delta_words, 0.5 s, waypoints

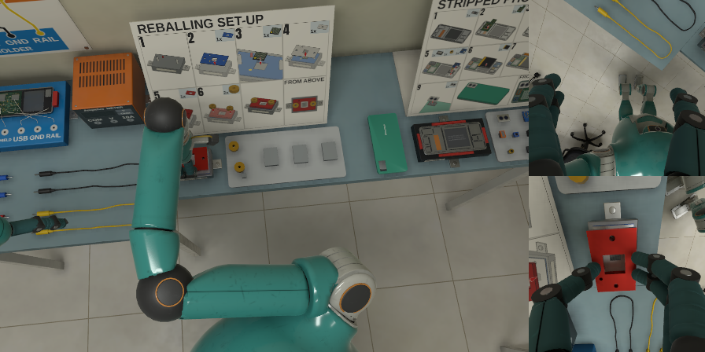R -178 916 310, -1 100 1, 10 1 -100, 37, tips 0 -28 146, 12 25 147, -12 26 146. L -414 712 81, 0 100 0, 81 0 58, 126, tips 0 75 145, 12 -74 147, -12 -74 147. Base. Camera 987, 0 96 28, 100 0 0

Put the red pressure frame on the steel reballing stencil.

R down 6 tipaway 0 close 15t500511497i500490497m500493498 L right 0
